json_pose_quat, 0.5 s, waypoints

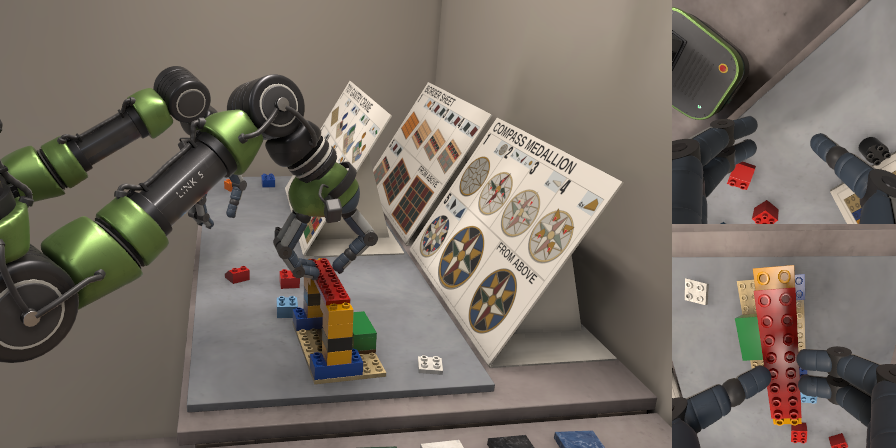R 506 -81 128, 4 -1 -100, -100 9 -4, 20, tips 0 -19 129, 12 18 131, -12 18 130. L 429 300 90, 0 0 -100, 84 55 0, 47, tips 0 32 145, 12 -32 146, -12 -32 146. Base. Camera 240 -845 495, 32 88 -34, 94 -33 3
{"right": {"position": [0.506, -0.081, 0.128], "rotation": [0.009, -0.676, 0.737, -0.016], "gripper": 0.020, "thumb": [0.000, -0.019, 0.129], "index": [0.012, 0.018, 0.131], "middle": [-0.012, 0.018, 0.130]}, "left": {"position": [0.429, 0.300, 0.090], "rotation": [0.000, -0.474, -0.880, 0.003], "gripper": 0.047, "thumb": [0.000, 0.032, 0.145], "index": [0.012, -0.032, 0.146], "middle": [-0.012, -0.032, 0.146]}, "base": [0.000, 0.000, 0.000]}

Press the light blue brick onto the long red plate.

{"right": {"position": [0.492, 0.002, 0.137], "rotation": [0.003, -0.647, 0.763, -0.009], "gripper": 0.047, "thumb": [0.000, -0.032, 0.129], "index": [0.012, 0.031, 0.131], "middle": [-0.012, 0.031, 0.130]}}
